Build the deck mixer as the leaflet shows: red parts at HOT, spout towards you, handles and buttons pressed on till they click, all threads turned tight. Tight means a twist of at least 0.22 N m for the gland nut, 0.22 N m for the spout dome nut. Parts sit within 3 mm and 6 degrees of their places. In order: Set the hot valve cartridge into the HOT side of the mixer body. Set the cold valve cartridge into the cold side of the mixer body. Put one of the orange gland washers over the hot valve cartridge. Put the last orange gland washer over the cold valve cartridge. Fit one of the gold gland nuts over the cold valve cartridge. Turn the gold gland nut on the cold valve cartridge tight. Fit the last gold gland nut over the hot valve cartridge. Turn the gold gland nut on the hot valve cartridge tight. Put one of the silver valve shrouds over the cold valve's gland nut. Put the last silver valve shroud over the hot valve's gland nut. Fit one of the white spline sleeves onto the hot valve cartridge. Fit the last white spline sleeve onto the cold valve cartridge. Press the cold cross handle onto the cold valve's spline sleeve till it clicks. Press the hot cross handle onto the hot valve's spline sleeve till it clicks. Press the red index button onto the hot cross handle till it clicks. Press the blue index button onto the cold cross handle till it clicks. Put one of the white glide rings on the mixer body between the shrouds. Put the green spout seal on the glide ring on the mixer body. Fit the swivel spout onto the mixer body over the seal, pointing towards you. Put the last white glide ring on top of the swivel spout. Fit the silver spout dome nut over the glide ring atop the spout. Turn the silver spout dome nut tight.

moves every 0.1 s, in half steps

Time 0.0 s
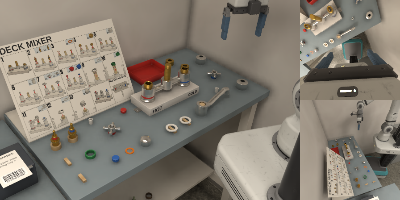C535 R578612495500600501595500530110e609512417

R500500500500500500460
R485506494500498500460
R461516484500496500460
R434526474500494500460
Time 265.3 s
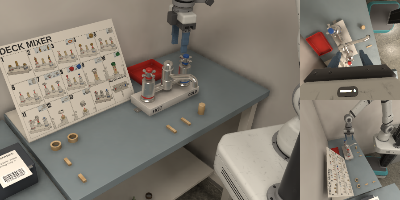C535 R532628506500600500542500409060e583522446

R524454471500434500500
R523458473500440500500
R514474485500462500500
hold
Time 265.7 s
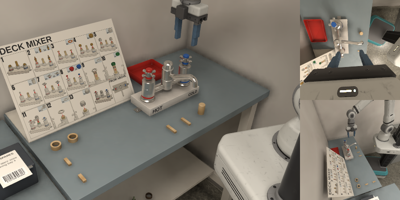C535 R536621502500600500571501429060e589518439

hold
hold
hold
hold
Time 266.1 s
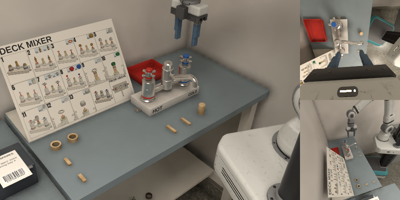C535 R536621502500600500570500429060e589518439

hold
hold
hold
hold
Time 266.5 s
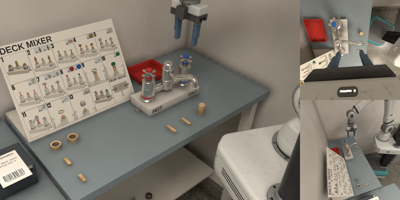C535 R536621502500600500570500429060e589518439

hold
hold
hold
hold
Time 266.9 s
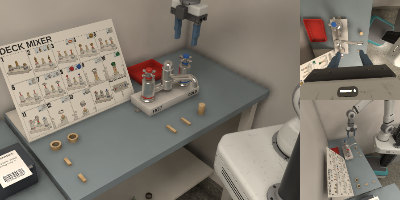C535 R536621502500600500570500429060e589518439

done
